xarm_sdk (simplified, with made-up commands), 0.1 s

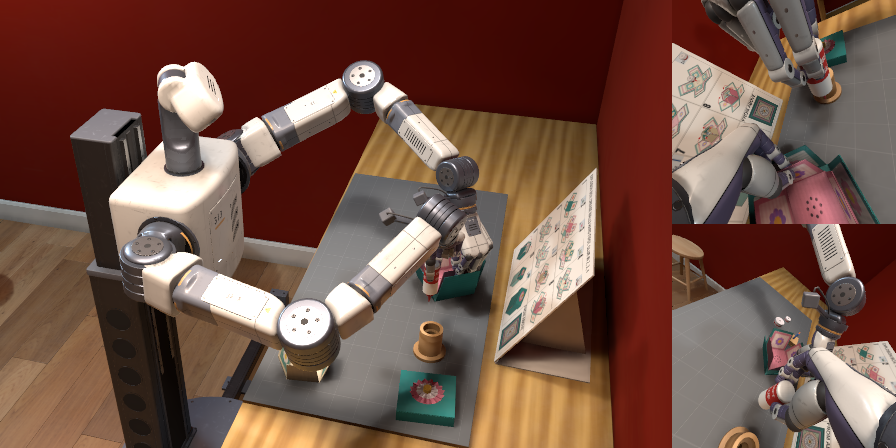R 560 39 173, -2 1 -100, 0 100 1, 24, tips 15 26 124, 24 65 126, 6 65 125, -10 43 56, -22 42 51. L 610 161 87, -13 11 -99, -64 75 16, 0, tips 16 -38 124, 17 -50 125, 7 -45 62, -10 -43 56, -22 -42 51. Base. Camera 676 -1236 1123, -20 81 -55, 97 25 1
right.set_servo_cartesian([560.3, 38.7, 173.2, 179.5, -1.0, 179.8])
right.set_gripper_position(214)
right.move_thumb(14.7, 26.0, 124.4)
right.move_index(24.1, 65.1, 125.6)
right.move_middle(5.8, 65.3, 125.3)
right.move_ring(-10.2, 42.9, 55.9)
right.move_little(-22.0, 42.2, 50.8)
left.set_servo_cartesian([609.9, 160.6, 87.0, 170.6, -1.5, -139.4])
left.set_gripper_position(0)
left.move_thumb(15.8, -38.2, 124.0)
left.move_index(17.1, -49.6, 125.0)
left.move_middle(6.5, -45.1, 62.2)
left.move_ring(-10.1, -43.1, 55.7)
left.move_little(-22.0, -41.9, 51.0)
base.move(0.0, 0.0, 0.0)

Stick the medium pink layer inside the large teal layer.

right.set_servo_cartesian([560.2, 38.6, 173.5, 179.5, -1.0, 179.8])
right.set_gripper_position(80)
right.move_thumb(14.7, 36.6, 122.1)
right.move_index(23.5, 60.7, 124.3)
right.move_middle(6.2, 60.0, 123.5)
right.move_ring(-10.6, 42.4, 55.8)
right.move_little(-21.5, 41.8, 51.1)
left.set_servo_cartesian([610.3, 159.2, 79.0, 170.6, -1.4, -139.4])
left.move_thumb(18.3, -50.2, 120.0)
left.move_index(17.9, -43.7, 122.5)
left.move_middle(6.5, -45.1, 62.1)
left.move_ring(-10.2, -43.3, 55.4)
left.move_little(-21.6, -41.9, 51.0)
base.move(0.0, 0.2, 0.0)
